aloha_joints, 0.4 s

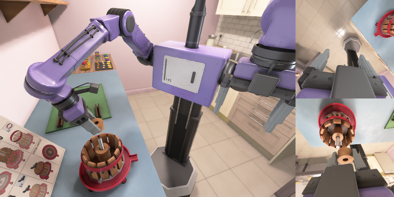R joints 134 -7 3 68 46 -102 61, 542 -137 1117, -34 16 -93, -45 -90 1, 48. L joints 152 61 60 114 -8 -130 96, 389 260 1267, 0 0 -100, 0 -100 0, 94. Torso joints 829. Base. Camera 710 216 1468, -68 -48 -56, -59 81 2
[2.656, 1.062, 1.049, 1.981, -0.132, -2.263, 1.674, 1.00, 2.339, -0.128, 0.057, 1.189, 0.805, -1.779, 1.073, 0.51, 0.829, 0.000, 0.000, 0.000]

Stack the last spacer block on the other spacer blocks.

[2.657, 1.064, 1.049, 1.983, -0.130, -2.264, 1.675, 1.00, 2.260, -0.151, 0.072, 1.101, 0.819, -1.773, 1.120, 0.40, 0.829, 0.000, 0.000, 0.000]
